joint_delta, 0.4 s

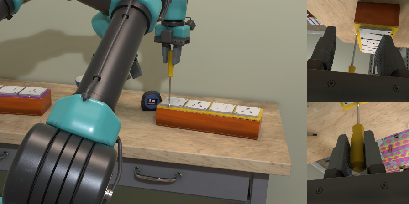R joints -26 62 50 -19 78 -153, 770 22 220, 0 0 -100, 8 -100 1, 20. L joints -4 54 62 13 67 -91, 761 163 147, -4 -53 -85, 100 -2 -4, 57. Camera -400 -595 506, 82 48 -31, 51 -86 3

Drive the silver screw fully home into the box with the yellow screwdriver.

R502500503501497505480
